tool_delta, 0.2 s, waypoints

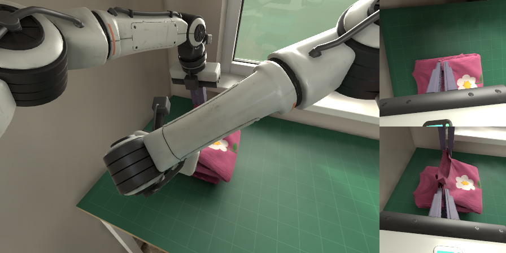R -18 356 326, 20 65 73, 94 8 -33, 7. L 38 352 481, 16 97 20, 94 -9 -34, 7. Base. Head 0 42. Camera 1260, 0 67 74, 100 0 0

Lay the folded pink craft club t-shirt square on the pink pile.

R492491507500500499499 L499490509502499499499 B500500500
